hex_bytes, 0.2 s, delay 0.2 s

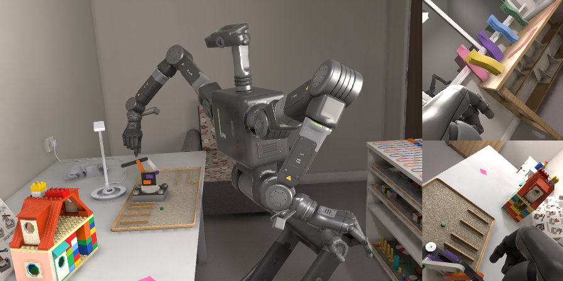R -364 478 1783, 0 100 -3, -7 -3 -100, 25, tips 15 19 124, 15 75 126, 6 44 75, -10 40 66, -21 39 59. L 306 527 884, 44 89 -9, -76 42 49, 35, tips 15 -12 124, 15 -81 125, 7 -44 74, -10 -41 66, -22 -39 60. Base. Camera 696, -2 24 97, 100 7 0

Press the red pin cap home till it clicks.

80180281B80B7F47FFBBE800800800800800800800800800800800800800800800800800800800800800A1A800800800800800800800800800800800800800800800800800800
